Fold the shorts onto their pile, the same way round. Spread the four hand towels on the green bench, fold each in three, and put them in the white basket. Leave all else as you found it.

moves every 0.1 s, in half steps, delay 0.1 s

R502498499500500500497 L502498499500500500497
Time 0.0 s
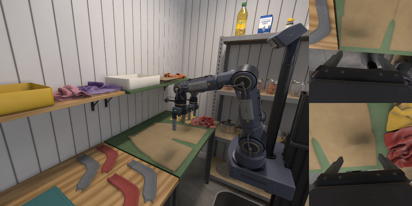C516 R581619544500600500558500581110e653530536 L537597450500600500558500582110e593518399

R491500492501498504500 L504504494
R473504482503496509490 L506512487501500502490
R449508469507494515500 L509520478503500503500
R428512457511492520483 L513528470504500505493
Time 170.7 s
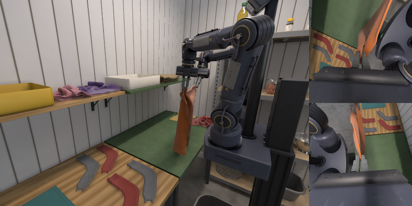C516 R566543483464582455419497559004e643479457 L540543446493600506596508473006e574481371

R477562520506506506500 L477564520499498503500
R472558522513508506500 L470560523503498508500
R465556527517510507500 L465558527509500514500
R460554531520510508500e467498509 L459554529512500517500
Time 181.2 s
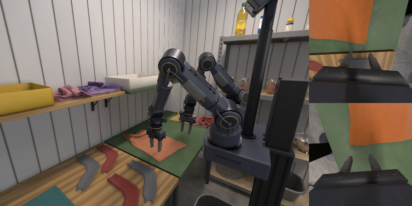C516 R558631497487598488427499569050e578502475 L501627437500600501573501431049e517504394

R487530487506504504500e489508563
R489528487506506504500e491510568
R490522484508506504500e495510573
R492514484509508501500e502510573
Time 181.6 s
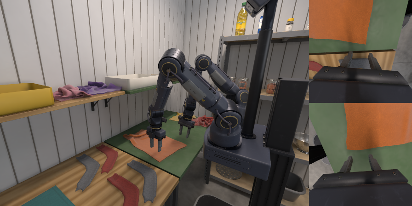C516 R554638494484598493430494571050e576503487 L501627437500600501573501431049e517504394

R496508482508506497500e504514581
R498504482505504496500e505518585
R499498484504502494500e509522583
R499492485504500492500e513524582
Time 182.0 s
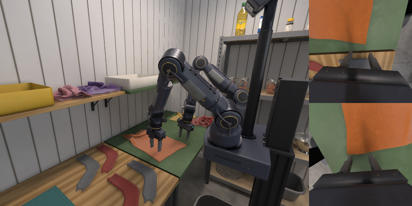C516 R553640490486599499433491573050e577507507 L501627437500600501573501431049e517504394

R502484489503498491500e517524583
R504476492501498491500e521522575
R504472494501498491500e523522568
R503470497499498492500e524522559
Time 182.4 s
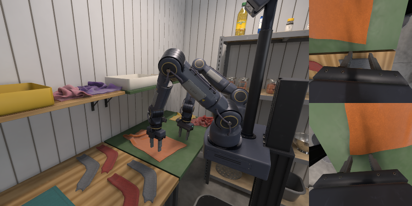C516 R553637488491600501432493573050e580510520 L501627437500600501573501431049e517504395

R504470499499498492500e524520553
R504470501499498492500e522518545
R506474500498498494500e518516536
R504480501498498494500e513514527
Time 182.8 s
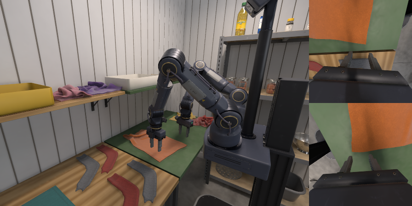C516 R553630488498600501430498572050e586515532 L501627437500600501573501431049e517504394

R504486501e510508518
hold
hold
hold
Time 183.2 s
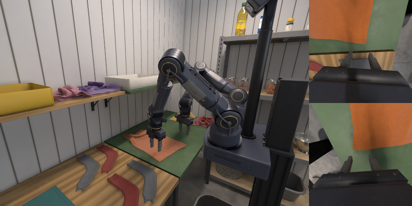C516 R553627488500600500430500571050e587515534 L501627437500600501573501431049e517504394

R501510497500504500500 L506510504498502501500
R499524496500506500495 L508526510498502501496
R497542492500510500500 L512544517500504500500
R497554491500512500490 L513554521500506500491
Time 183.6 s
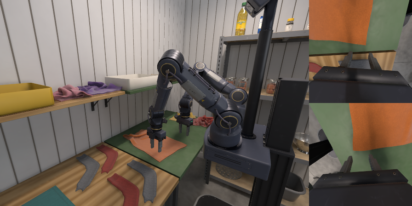C516 R553630488500600500431500573050e586517534 L502629438500600500572500431049e515506397

R498560488500516500500 L513562519500506500500
R497558492501516502500e468540492 L509558514498506501500
R501548496501510502500e475538494 L507550508
R501536497500504500500 L505536503
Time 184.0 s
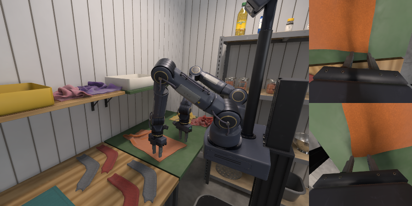C516 R552642486500600500439500579040e578525531 L504642442500600500569500428040e509514406

R502518499 L503518501
hold
L502498499
hold
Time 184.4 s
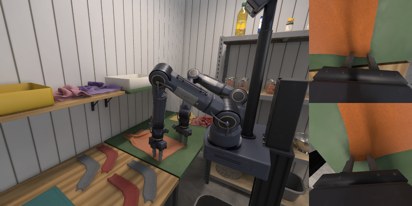C516 R552647486500600500441500580040e575528530 L504647442500600499569500427040e507518409

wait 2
R502500499 L502500499
R502502499 L502502499
R502504499 L502504499
R503506501 L503504501
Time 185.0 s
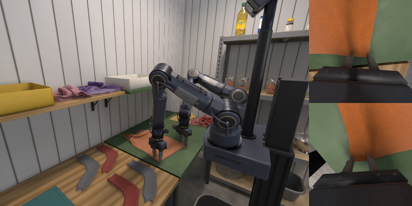C516 R552647485500600500440500580040e575529530 L504647442500600499569500427040e507518410

R503506501 L503504501
R502506499 L503504501
R502504499 L502504499
R502506499 L502506499
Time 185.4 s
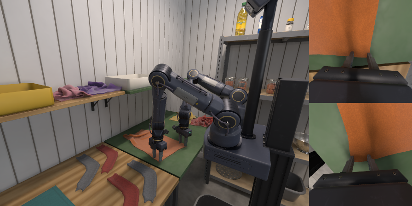C516 R552648486500600500441500580040e575529530 L504648442500600499569500427040e507518410

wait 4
R501504502500500500492 L503504501500500500492
L501504502
R499504504500500500490 L499504503500500500490
R498504507 L497504505
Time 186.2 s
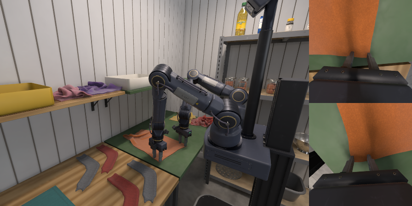C516 R552649486500600500440500580038e575530530 L504649443500600500569500427037e507519410

R496504508500500500490 L497504505500500500490
R499504504500500500490 L499502503500500500490
R499504504500500500490 L499504503500500500490
R499504504500500500495 L499504503
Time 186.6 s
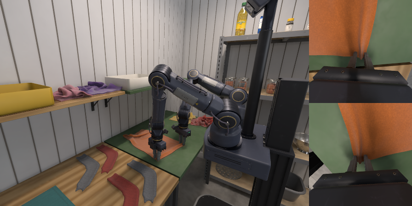C516 R551649487500600500440500580018e575530531 L503649444499600500569500427017e507519411

R500504506500500500491 L499504503500500500493
R500504506 L497504505
R500504506500500500497 L497504503500500500496
R498506507 L497504503
